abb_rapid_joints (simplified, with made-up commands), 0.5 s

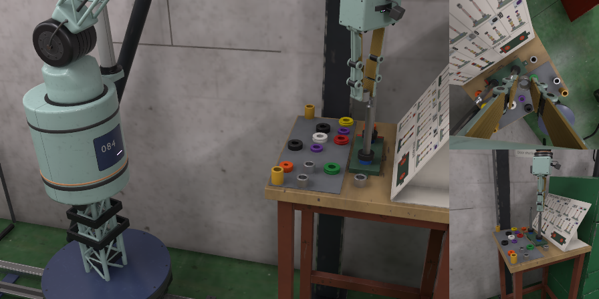R joints -10 40 80 0 60 37, 899 144 1107, 0 -1 -100, -46 -89 1, 31. Torso joints 144. Base. Camera 1267 -1086 1653, -47 73 -49, 86 51 -5
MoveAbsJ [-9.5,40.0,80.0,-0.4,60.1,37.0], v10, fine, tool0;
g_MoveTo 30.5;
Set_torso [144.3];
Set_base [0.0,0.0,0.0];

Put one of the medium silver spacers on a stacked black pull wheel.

MoveAbsJ [-11.5,41.4,76.9,0.0,61.9,38.7], v80, fine, tool0;
g_MoveTo 25.1;
